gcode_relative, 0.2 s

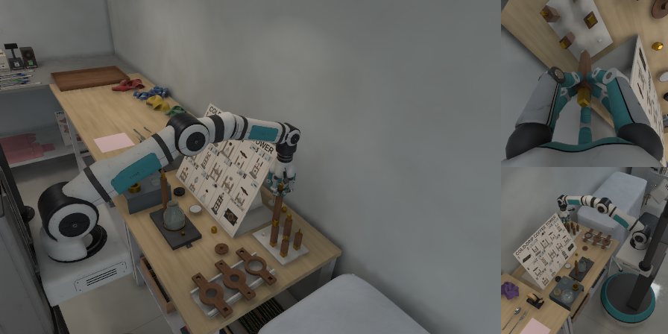R 788 18 223, 0 0 -100, -1 100 0, 16, tips 0 -17 146, 16 -4 145, 7 14 144, -7 14 144, -15 -4 145. Base. Camera 35 -762 1012, 51 67 -54, 82 -57 6

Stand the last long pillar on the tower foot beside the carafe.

G91 G1 X-30.4 Y-7.6 Z4.1 A0.0 B0.0 C0.0 S1.7
